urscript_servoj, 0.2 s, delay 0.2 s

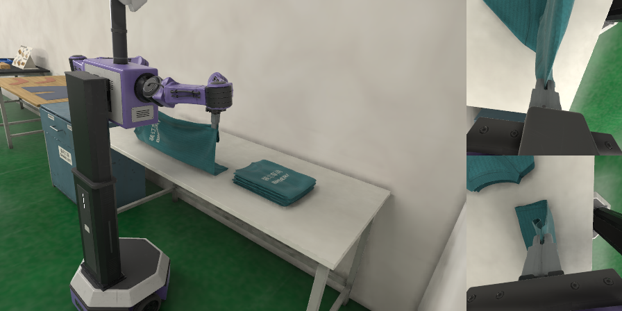R joints 146 82 38 135 -49 -106 -8, 363 -296 263, 0 0 -100, -100 -3 0, 4. L joints 86 90 100 136 -48 -115 -4, 351 312 264, 0 0 -100, -100 -1 0, 3. Torso joints 829. Base. Camera -669 -1258 696, 72 58 -38, 65 -75 9
servoj([2.5396, 1.4317, 0.6700, 2.3516, -0.8576, -1.8571, -0.1452]) # right
rq_move(245) # right
servoj([1.5008, 1.5624, 1.7387, 2.3785, -0.8294, -2.0100, -0.0735]) # left
rq_move(246) # left
set_torso([0.829])
set_base([0.000, 0.000, 0.0000])

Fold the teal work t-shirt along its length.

servoj([2.4543, 1.3026, 0.6816, 2.2426, -0.9049, -1.7068, -0.2429]) # right
rq_move(253) # right
servoj([1.4840, 1.4681, 1.7078, 2.2673, -0.8876, -1.9829, -0.0992]) # left
rq_move(253) # left
set_base([0.000, 0.000, 0.0004])
